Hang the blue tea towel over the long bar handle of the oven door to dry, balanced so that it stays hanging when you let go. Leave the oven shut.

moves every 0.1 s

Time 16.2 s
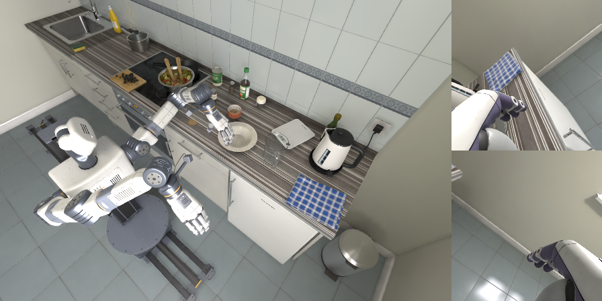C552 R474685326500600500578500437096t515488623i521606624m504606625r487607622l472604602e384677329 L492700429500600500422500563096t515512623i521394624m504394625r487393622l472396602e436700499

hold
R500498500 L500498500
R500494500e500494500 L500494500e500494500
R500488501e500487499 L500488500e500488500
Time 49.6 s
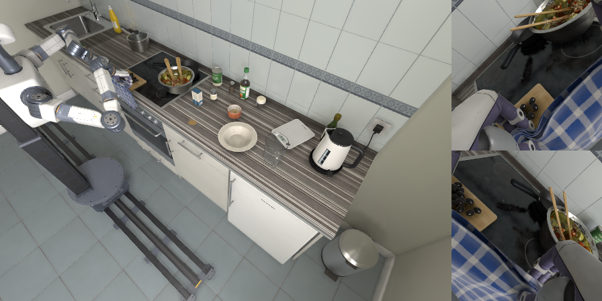C552 R344713545500600499553500585000t514544623i516558625m504556625r487551622l472553609e358702455 L308713575500600500426500433000t516457623i523444627m504448624r488452622l472450609e240675625

B496524505
B496520504
B497515503
B498510502
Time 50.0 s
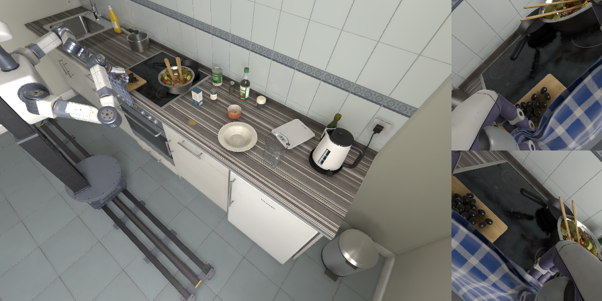C552 R337713552500600499552500585000t514544623i516558625m504556625r487551622l472553609e352702462 L301713582500600500426500432000t516457623i523444627m504448624r488452622l472450609e232675631

B499506501
hold
hold
hold
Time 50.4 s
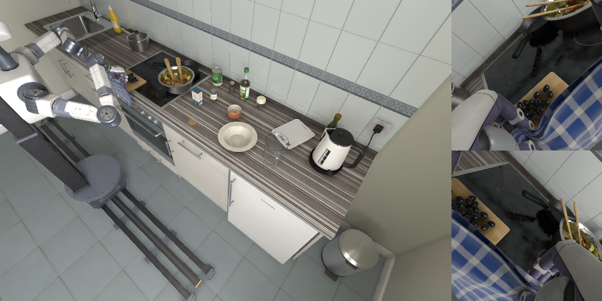C552 R336713553500600500552500585000t514544623i516558625m504556625r487551622l472553609e351702463 L300713583500600500427500432000t516457623i523444627m504448624r488452622l472450609e231675632

hold
hold
hold
hold
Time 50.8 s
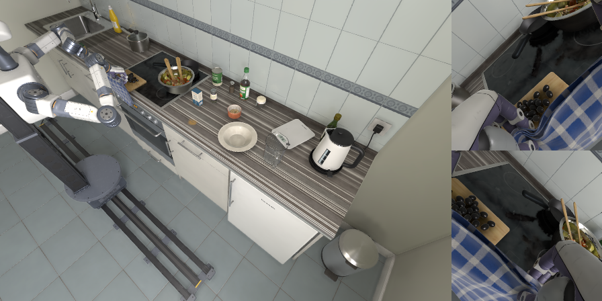C552 R336713553500600500552500585000t514544623i516558625m504556625r487551622l472553609e351702463 L300713583500600500427500432000t516457623i523444627m504448624r488452622l472450609e231675632

hold
R500511499502500499500 L500511499501500499500
R500523498503500498500 L500523498503500497500
R500538497505500497500 L500538497504500496500
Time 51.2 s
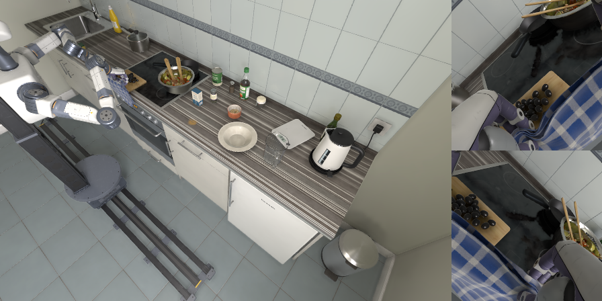C552 R336717553502600502552498585000t514544623i516558625m504556625r487551622l472553609e350704461 L300717583501600502427502432000t516457623i523444627m504448624r488452622l472450609e231677632

R501546496507500496500 L501546496505500494500
R501552495508500495500 L500553496506501493500
R500552495509500494500 L500553496508501492500e506527496
R500548496512500493500 L499548497510500490500
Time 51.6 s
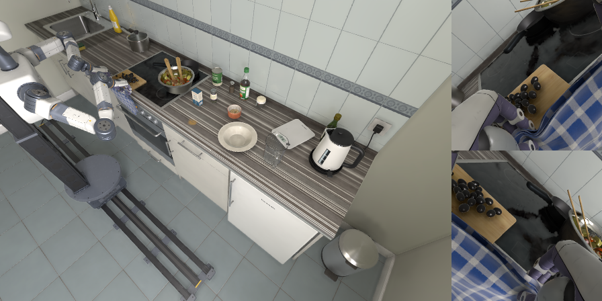C552 R337736552508599512552486584000t514544623i516558625m504556625r487551622l472553609e345714449 L300736582510599510427514433000t516457623i523444627m504448624r488452622l472450609e233688631

R499542496515500491500 L499541497511500487500
R499532496517500490500 L498532497512500486500
R498524497516500490500 L498524497513500486500
R499518498515500490500 L498518498512500486500e513516488
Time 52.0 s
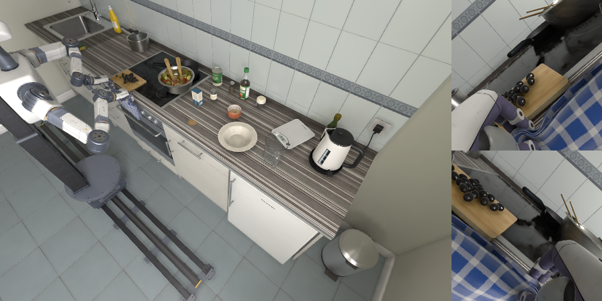C552 R337748551518594529549466580000t514544623i516558625m504556625r487551622l472553609e337721436 L300748581525594523431534437000t516457623i523444627m504448624r488452622l472450609e237698628

R500517498515500491500 L499517499511500487500e512514489
R500516498514500491500 L499516499511500488500e511514490
R500514498513500492500 L499514499510500489500e510515489
R500511499512500492500e482514489 L499511499510500489500
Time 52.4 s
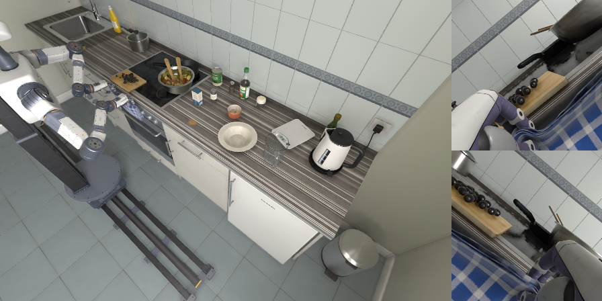C552 R337755551529582549543443570000t514544622i516558625m504556625r487551622l472553609e329727429 L300755581542582538439557445000t516457623i523444627m504447624r488452622l472450609e241703623

R500510499512500493500e482515491 L499510500509500490500e503520491
R500508500511500493500e481516493 L500509500508500490500e491531494
R500508500511500493500e479518494 L500509501508500491500e482539496
R500507501511500493500 L499507501508499491500e482535495
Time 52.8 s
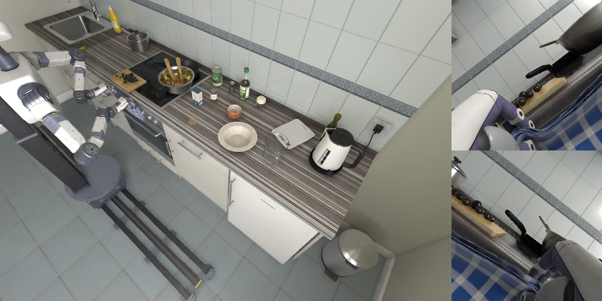C552 R337758551536573559538431562000t514544622i516558625m504556625r487551622l472553609e321733425 L301758581551572546447569451000t516457623i523444627m504447624r488452622l472450609e239714621

R500507500510500494500 L499508501508499491500e485530494
R501506500510501494500 L500507500508500491500e488524494
R501507500509501494500 L500507500508501492500e490520494
R501507500509500494500 L500507500507500492500e491517494
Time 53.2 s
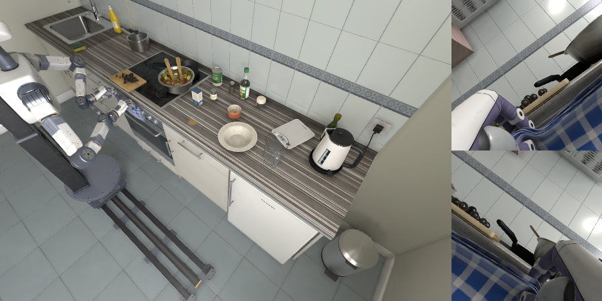C552 R337761552542559569531419550000t514544622i516558625m504556625r487551622l472553609e313740424 L301761582559559555457581460000t516457623i523444627m504447624r488452622l472450609e234724618

R501506500509500494500 L500507501507500492500e492516493
R501506500509500494500 L501507501507500492500e493515493
R500507501509500494500t506529484 L501507500507500493500e494514494
R501509501508500495500 L501508501506500493500e495513493
